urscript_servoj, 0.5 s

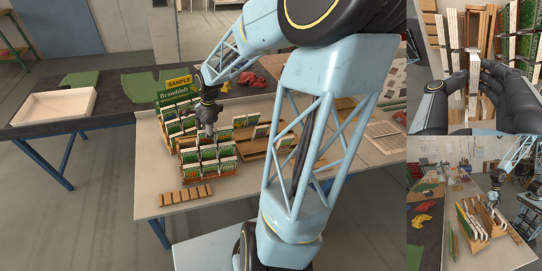R joints 22 14 25 123 -9 41 13, 585 -1 249, 8 0 -100, 99 -8 8, 15, tips 0 -20 176, 30 18 178, 0 18 178, -30 18 178. Torso joints 507. Base. Camera 17 181 858, 66 -19 -73, -28 -96 0
servoj([0.3893, 0.2405, 0.4363, 2.1472, -0.1649, 0.7069, 0.2354])
rq_move(229)
set_thumb([0.000, -0.020, 0.176])
set_index([0.030, 0.018, 0.178])
set_middle([0.000, 0.018, 0.178])
set_ring([-0.030, 0.018, 0.178])
set_torso([0.507])
set_base([0.000, 0.000, 0.0000])

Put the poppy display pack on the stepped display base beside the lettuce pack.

servoj([0.3881, 0.2420, 0.4353, 2.1502, -0.1668, 0.7016, 0.2377])
rq_move(226)
set_thumb([0.000, -0.021, 0.176])
set_index([0.030, 0.019, 0.178])
set_middle([0.000, 0.019, 0.178])
set_ring([-0.030, 0.019, 0.178])
